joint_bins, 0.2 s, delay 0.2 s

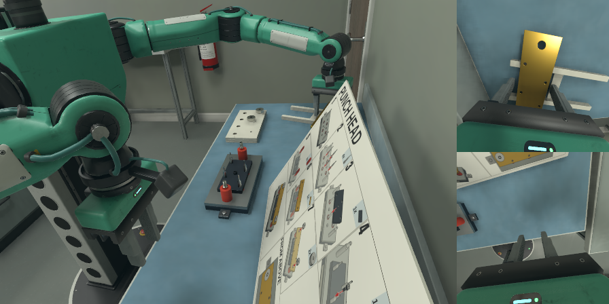R joints 93 72 -87 120 93 -95 -131, 477 -361 133, -1 -1 -100, -1 -100 1, 35. L joints 89 32 -101 59 95 -80 -82, 759 301 24, -1 0 -100, -95 31 1, 76. Torso joints 605. Base. Camera 708 -582 454, -29 79 -54, 96 26 -13

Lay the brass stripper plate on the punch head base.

128 128 128 128 128 128 128 80 128 128 128 127 128 128 128 92 128 128 128 128
